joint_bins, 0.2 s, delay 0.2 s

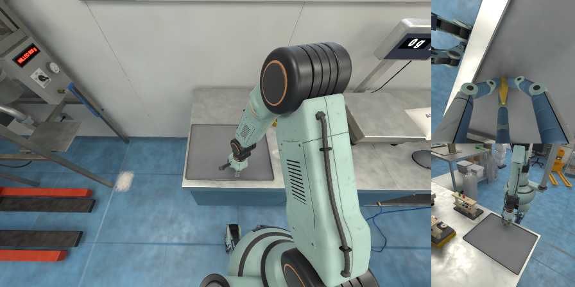R joints -17 40 125 -16 8 33, 344 118 29, 0 0 -100, 100 1 0, 14, tips 0 -13 147, 14 8 147, -14 7 147. Torso joints 286. Base. Camera 40 212 782, 52 2 -85, 3 -100 0

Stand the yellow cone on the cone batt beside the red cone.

129 112 132 143 139 112 0 128 131 126 124 126 126 132 126 126 128 128 128 128
